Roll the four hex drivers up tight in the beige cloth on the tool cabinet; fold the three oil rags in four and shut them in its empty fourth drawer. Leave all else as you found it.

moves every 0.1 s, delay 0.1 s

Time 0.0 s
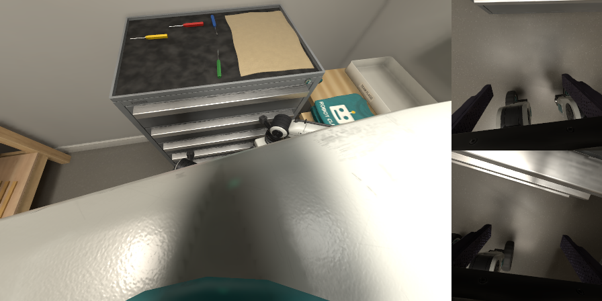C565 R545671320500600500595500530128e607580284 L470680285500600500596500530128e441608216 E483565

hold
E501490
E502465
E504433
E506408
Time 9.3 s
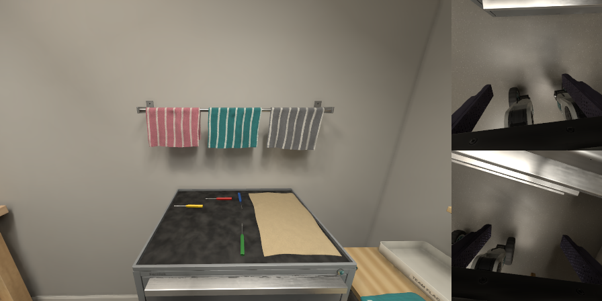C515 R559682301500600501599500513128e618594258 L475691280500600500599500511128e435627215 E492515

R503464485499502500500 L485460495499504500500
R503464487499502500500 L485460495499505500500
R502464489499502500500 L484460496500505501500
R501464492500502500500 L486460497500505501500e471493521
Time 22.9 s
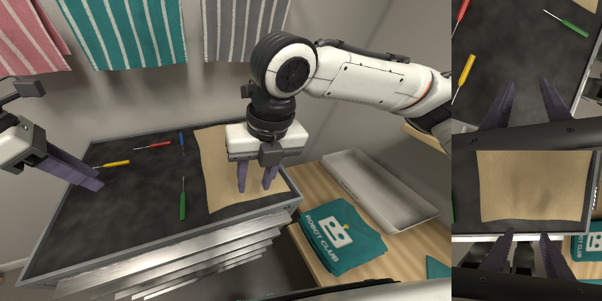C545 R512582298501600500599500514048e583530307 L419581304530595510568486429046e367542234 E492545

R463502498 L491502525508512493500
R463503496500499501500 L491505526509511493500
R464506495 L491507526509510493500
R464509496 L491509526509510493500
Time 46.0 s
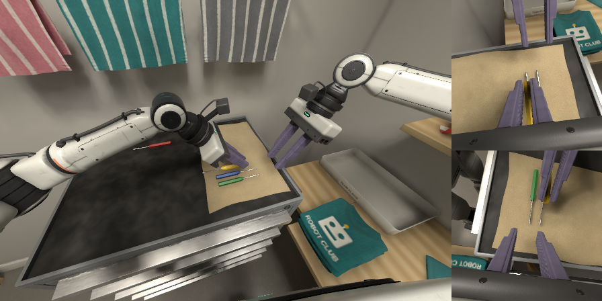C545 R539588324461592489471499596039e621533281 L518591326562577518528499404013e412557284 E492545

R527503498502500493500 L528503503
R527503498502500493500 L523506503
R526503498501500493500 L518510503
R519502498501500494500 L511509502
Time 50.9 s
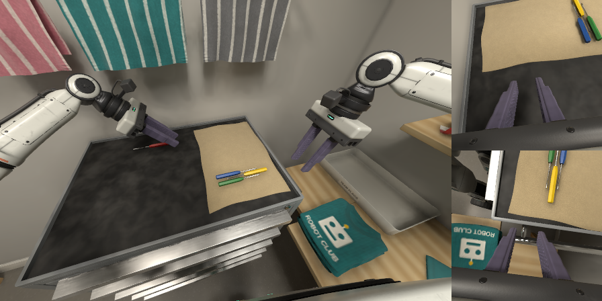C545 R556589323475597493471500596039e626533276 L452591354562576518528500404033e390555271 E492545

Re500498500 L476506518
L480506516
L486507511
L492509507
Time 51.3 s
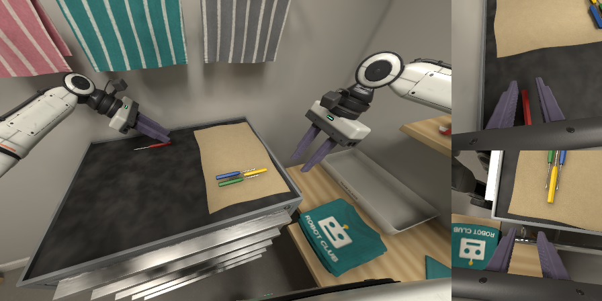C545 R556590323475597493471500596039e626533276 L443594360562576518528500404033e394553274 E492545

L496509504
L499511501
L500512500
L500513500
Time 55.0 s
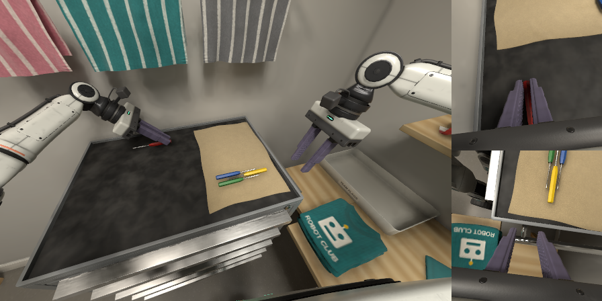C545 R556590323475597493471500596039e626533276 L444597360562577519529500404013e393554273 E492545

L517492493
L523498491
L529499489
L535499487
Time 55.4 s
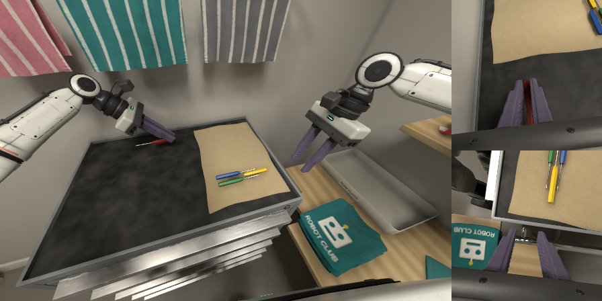C545 R556590323475597493471500596039e626533276 L453593357561577519529500404013e392555272 E492545

L539499487e502502502
L543499486e504501504
L547498485e508502506
L549499485e512502509
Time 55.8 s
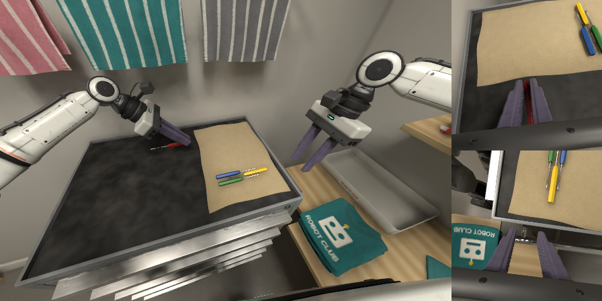C545 R556589323475597493471500596039e626533276 L468592352561577519529500404013e393555273 E492545

L550500485e515501511
L551500485
L551499486500500499500
L549499486
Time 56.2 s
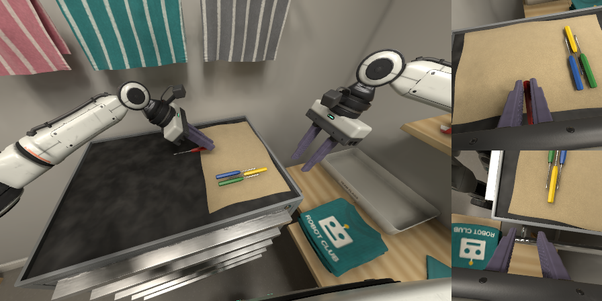C545 R556589323475597493471500596039e626533276 L490592345561577519529500404013e400556278 E492545

L547499487
L544499488
L541499489
L536500491
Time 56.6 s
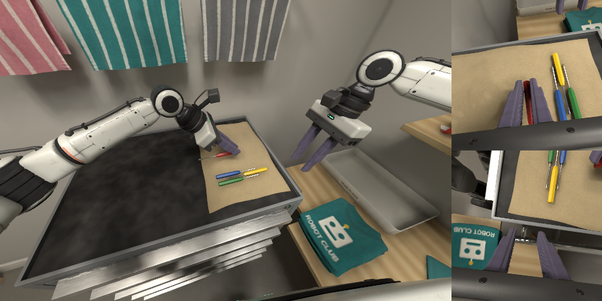C545 R556589323475597493471500596039e625533276 L514592339562576519529500404013e413556285 E492545

L531500493e522496509
L526502494e518496507
L521505495
L515511497
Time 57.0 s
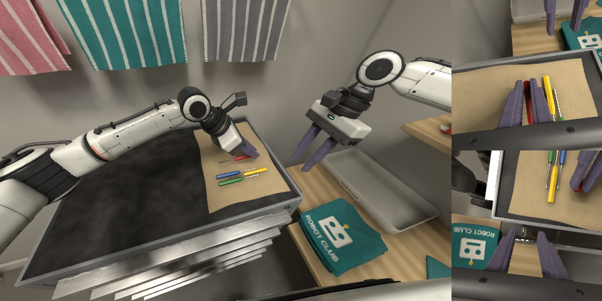C545 R556589323475597493471500596039e625533276 L527592336562576519529500404013e421556288 E492545

L510516498
L505516499
L502513500
L500509500
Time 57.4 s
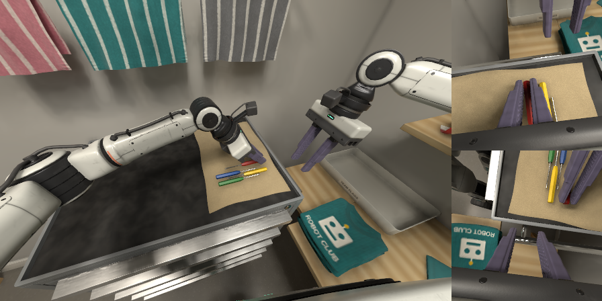C545 R556589323475597493471500596039e626533276 L531599335562576519529500404013e423559287 E492545

L500505500500500500505
hold
hold
hold
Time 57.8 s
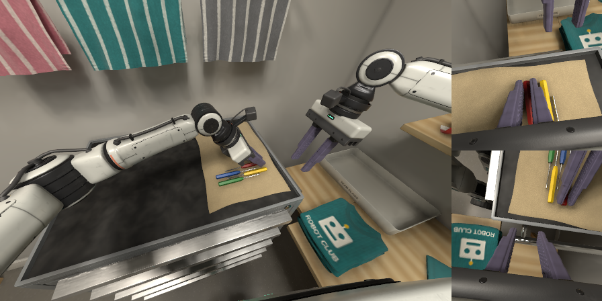C545 R556589323475597493471500596039e626533276 L531601335562576519529500404013e423560287 E492545

hold
hold
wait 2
L500497500
R500500499 L499494500
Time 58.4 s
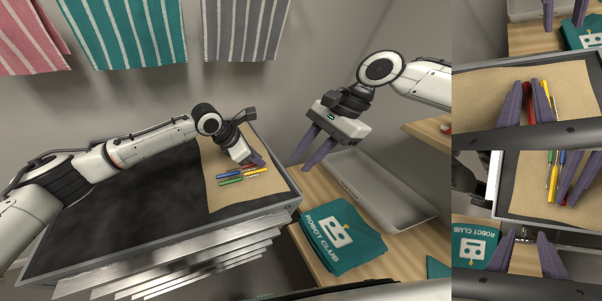C545 R556589323475597493471500596039e626533276 L531600335562576519529500404018e423560287 E492545

L499489499
R500500498 L498485498500500501500
L496486498
R499501499 L494489497499500502503
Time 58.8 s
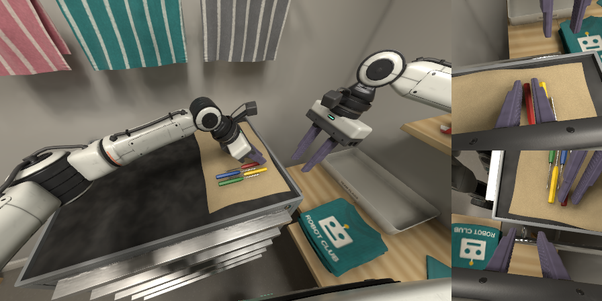C545 R556589323475597493471500596039e626533275 L530596335562577519529500404018e423558288 E492545

R498501499 L490495494498500506500
R498501498 L487498489497500511507
R499501498 L483500483496500514500
R498502498500500499500 L479500478496500514510
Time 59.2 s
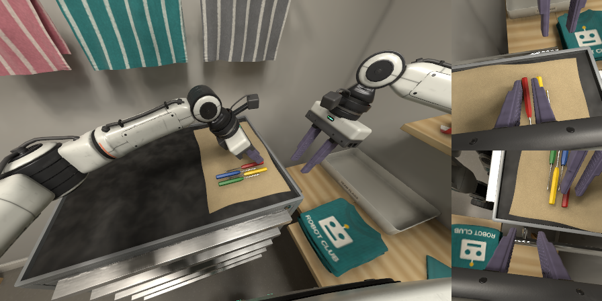C545 R555590322475597493471500596039e626533275 L525593331552584516529500404022e423551289 E492545

R493502497501500497500 L475501474495500514500
R488502495502500495500 L473501472495500514503e495482501
R480503492502500494500e488491515 L473500471496500514500
R474504488502500493500e484491520 L474500472496501514504
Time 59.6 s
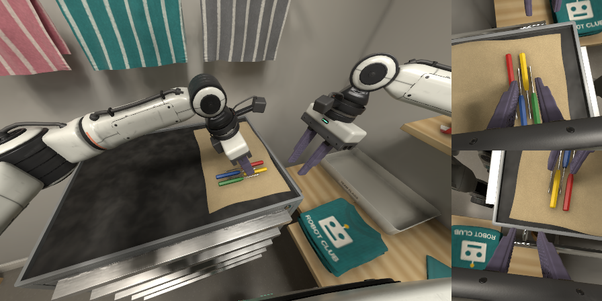C545 R552590321479598494471499596039e624533277 L516593321536593511529500404031e422545290 E492545

R471504487502500493500e479494524 L476500475495501514500
R471505488502500493497e478493524 L480501478495500513500
R478506490502500494500e478496521 L485502481496500512500
R485506493502500494500e481497517 L488503486497500511500
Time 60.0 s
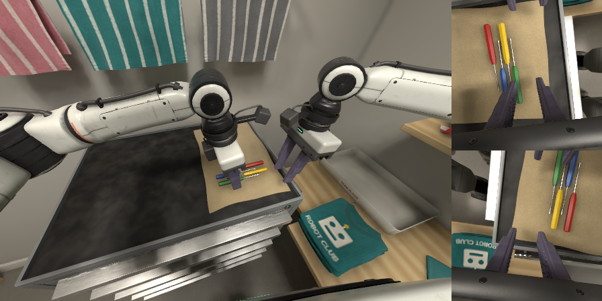C545 R539593315491600498471500596039e614529289 L505593309514599504529500404035e423538291 E492545

R492508496501500495500 L492506489497500509500
R496510498501500496500 L493509492497500507500
R499509499501500497500 L496508495498500505500
R500506499 L498506497499500503500
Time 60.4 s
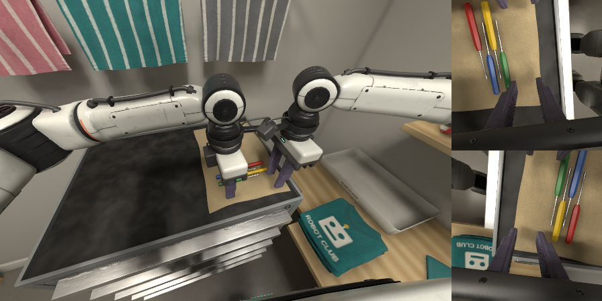C545 R536596313498600500471500596036e609529293 L501596305502600501529500404035e426538291 E492545

R501503499500500499500 L499503499
hold
hold
R500501500 L500501500
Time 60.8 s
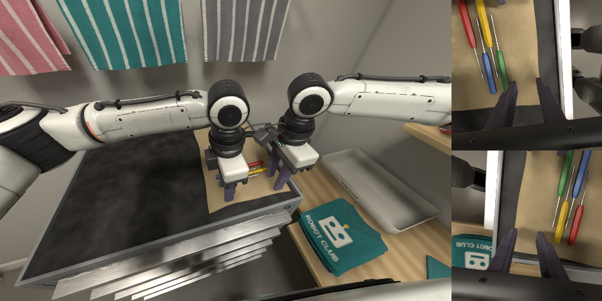C545 R536598313500600500471500596036e608529294 L501597304500600500529500404035e427538291 E492545

R500502500 L500503500
R500505500 L500505500
R500507500 L500507500
R500508500 L500509500
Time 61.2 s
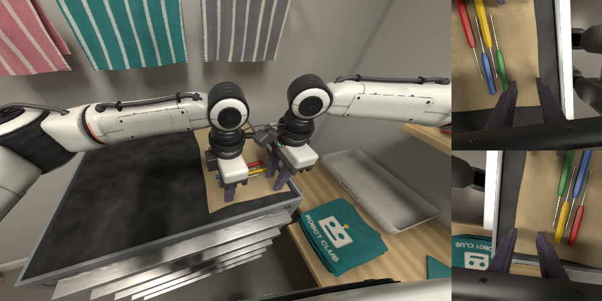C545 R536599313501600500471500596036e608530294 L501599304500600500529500404035e427539291 E492545

R500508500500500501500 L500509500
R500508500 L500508501
R500508500 L501508500
R500506500 L500506500
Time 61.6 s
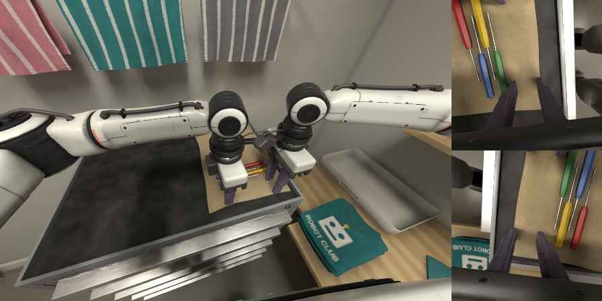C545 R536602313500600500471500596036e609532294 L501602304500600500529500404035e427541291 E492545

R500503501 L500503500
R500503501 L500503500
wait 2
R500503500500500500493 L500503500500500500494
hold
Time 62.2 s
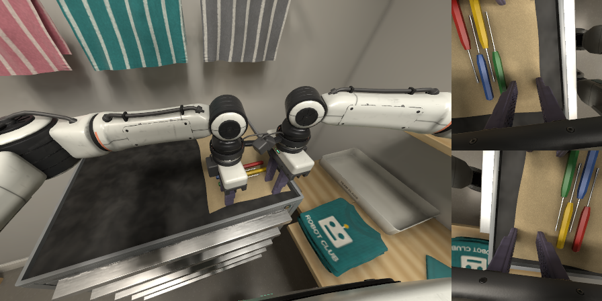C545 R536603313500600500471500596036e609532294 L501604304500600500529500404035e427541292 E492545

hold
R500503501
R500503501500500500496 L499503501500500500496
R500503502 L499503502
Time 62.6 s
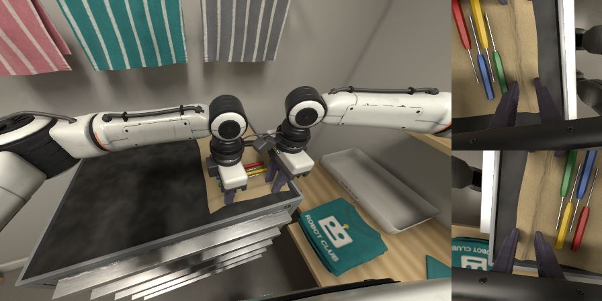C545 R536603313500600500471500596025e609532294 L501604304500600500529500404025e427542292 E492545

R500503502500500500494 L499503502500500501494
R500503502 L499503503
R500503502500500500496 L499503503500500500495
R499503503
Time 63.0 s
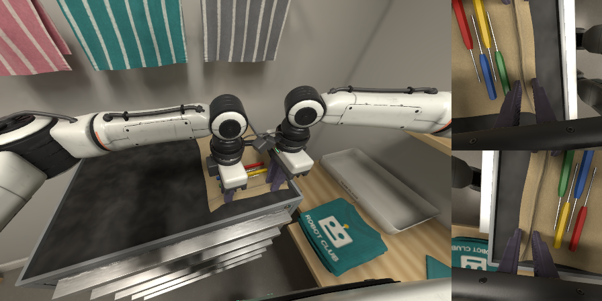C545 R536603314500600500471500596016e608532294 L501604305500600500529500404015e427542292 E492545

R499503503500500500494 L499503502500500500495
L499503503
R500502502500500500497 L499502503500500501497
R500502503 L499502503
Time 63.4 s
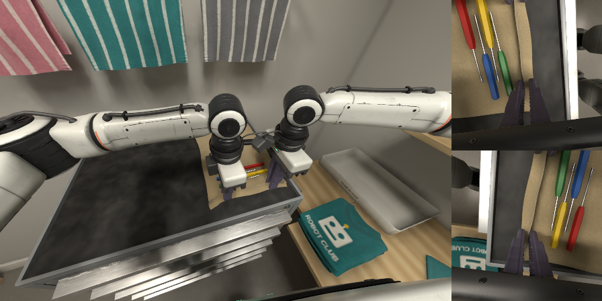C545 R535603314500600500471500596003e608532295 L500604305500600500529500404004e427541292 E492545

R500502503500500500497 L499502502500500500497
L499502502
R500502502 L499502502
R500502501500500500504
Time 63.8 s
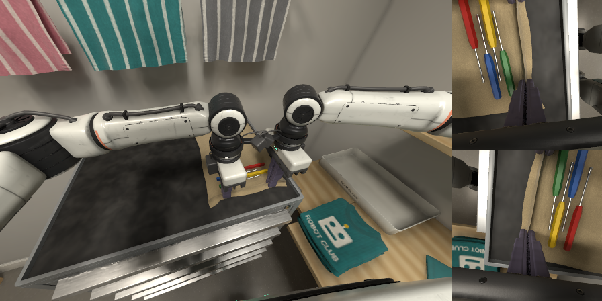C545 R535603315500600500471500596002e608532295 L500603306500600499529499404002e427541291 E492545

hold
L499502501501500500504
hold
hold
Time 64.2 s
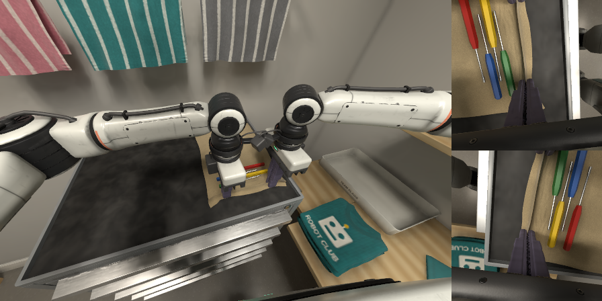C545 R535603315500600500471500596003e608532295 L500603306500600500528500404002e426541291 E492545

hold
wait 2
R500500501 L499500501
R500498501 L499498501
R499493503 L499493502
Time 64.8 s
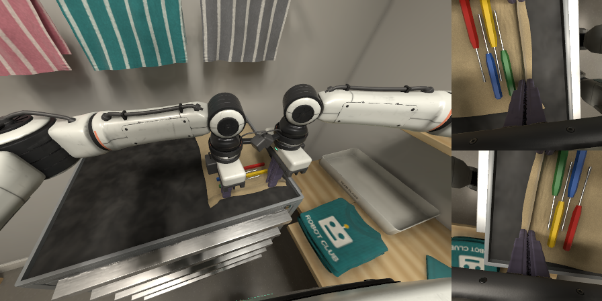C545 R535603315500600499471500596003e608532294 L500603306500600500529500404002e426541291 E492545

R499488503 L499488503
R499487504 L499487504
R499488506 L499489504
R498491506 L499491505
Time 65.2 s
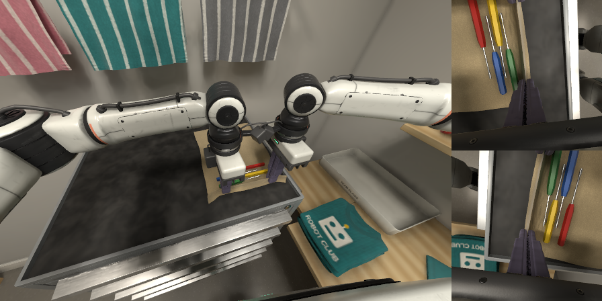C545 R535598316500600500471500596003e607531295 L500599307500600500528500404002e426539291 E492545

R498493506e498492501 L498493506
R498494509e498493501 L497494508
R497494510 L497494509
R497495511 L497495511
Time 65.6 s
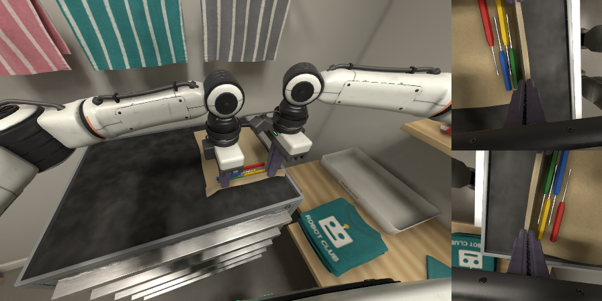C545 R534595320500600499471501596003e606528296 L499595310500600500529500404002e426537291 E492545

R497495512501500500500 L497495512
R496496513 L496496512
R496497514 L496497512
R496499513 L496499512
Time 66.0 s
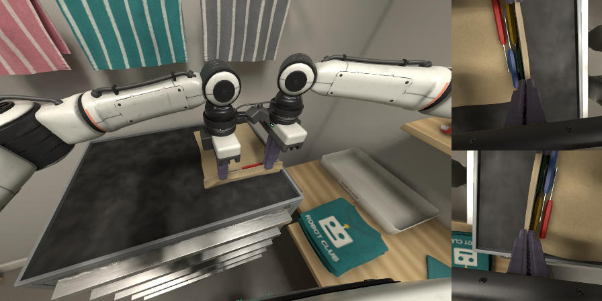C545 R532593326500600500471500596003e602527298 L497593316500600500528500404002e427536291 E492545

R497500512 L497500512
R497501512 L497500511
R497501512 L496501511
R497501512 L496502512
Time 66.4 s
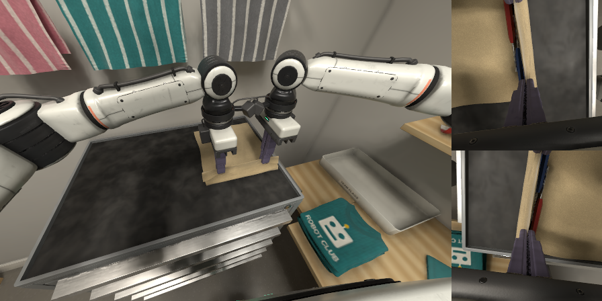C545 R531593331500600500471500596003e600527299 L496593320500600500528500404002e427536291 E492545

R497502512 L496502512
R497503512 L497502512
R497503512 L497503512
R496502512 L497503511e504497501
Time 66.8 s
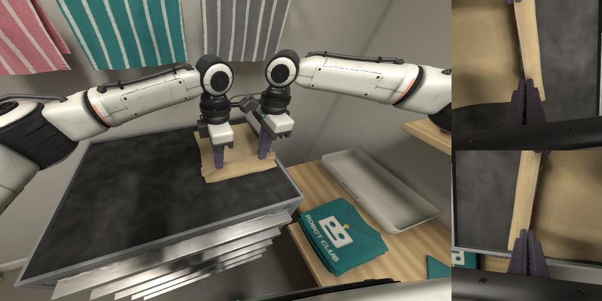C545 R529594336500600500471500596003e596528302 L494594326500600500528500404002e428536292 E492545

R496502512e492499504 L496503511
R497503511 L496503511
R497505511 L497504510
R497507511 L497507510
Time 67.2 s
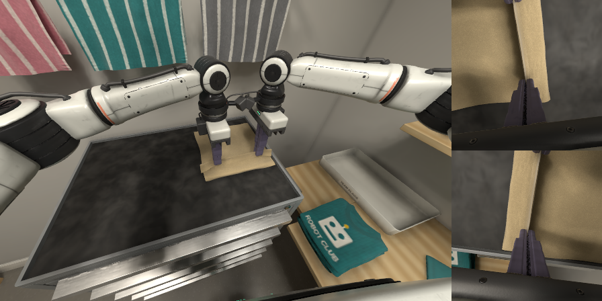C545 R527596341500600500471500596003e592529303 L493596331500600500528500404002e429536292 E492545

R497506510 L497507510
R498505507 L498505507
R499503504 L499503504
hold
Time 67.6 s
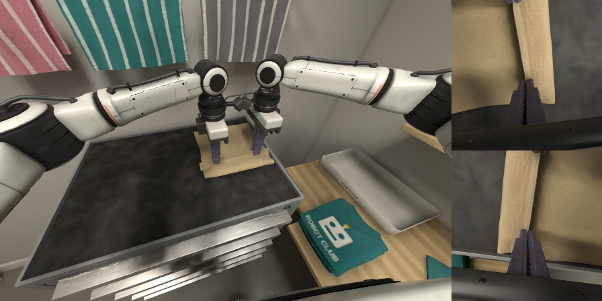C545 R526598345500600500471500596003e590530304 L492598334500600500529500404002e430537292 E492545

hold
R500500500
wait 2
R500501501 L499500501
R500501502 L499501502
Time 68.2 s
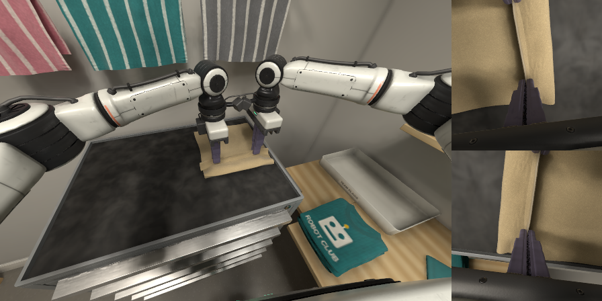C545 R526598345500600500471500596003e590530304 L492598334500600500528500404002e430537292 E492545

R499502503 L499502503
R499504504 L498503504
R499505503 L499504503
R500505501 L500505501
